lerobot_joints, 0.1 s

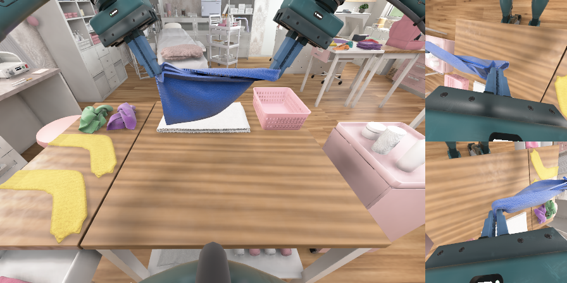R joints 109 34 -77 72 -59 103 -131, 497 -137 1159, -8 42 -90, 1 90 43, 5. L joints 110 31 -79 66 126 -106 47, 491 127 1162, -19 -43 -88, 0 90 -44, 3. Torso joints 341. Base. Head 0 40. Camera 114 0 1279, 77 0 -64, 0 -100 0
{"right_j1.pos": 108.7, "right_j2.pos": 34.0, "right_j3.pos": -76.6, "right_j4.pos": 71.6, "right_j5.pos": -59.2, "right_j6.pos": 102.7, "right_j7.pos": -131.5, "right_grip.pos": 5, "left_j1.pos": 109.5, "left_j2.pos": 30.5, "left_j3.pos": -78.7, "left_j4.pos": 66.1, "left_j5.pos": 125.8, "left_j6.pos": -106.1, "left_j7.pos": 46.8, "left_grip.pos": 3, "t1.pos": 341.0, "forward.pos": 0.0, "left.pos": 0.0, "turn_left.pos": 0.0, "pan.pos": 0.1, "tilt.pos": 40.1}

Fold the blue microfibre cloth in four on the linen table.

{"right_j1.pos": 108.8, "right_j2.pos": 34.0, "right_j3.pos": -76.6, "right_j4.pos": 71.5, "right_j5.pos": -59.4, "right_j6.pos": 102.9, "right_j7.pos": -131.6, "right_grip.pos": 0, "left_j1.pos": 109.7, "left_j2.pos": 30.7, "left_j3.pos": -78.9, "left_j4.pos": 66.1, "left_j5.pos": 125.4, "left_j6.pos": -106.3, "left_j7.pos": 47.0, "left_grip.pos": 0, "t1.pos": 341.0, "forward.pos": 0.1, "left.pos": 0.0, "turn_left.pos": 0.0, "pan.pos": 0.1, "tilt.pos": 40.1}
